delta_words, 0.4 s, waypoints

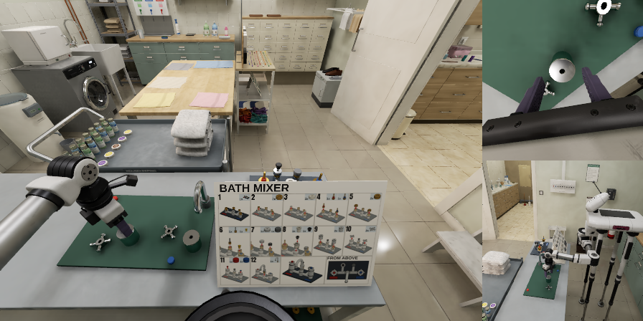R -354 504 284, 1 100 0, 83 0 -56, 62. Base. Camera 1462, 0 66 75, 100 0 0

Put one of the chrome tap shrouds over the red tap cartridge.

R down 48 away 1 tipaway 0 B500500500
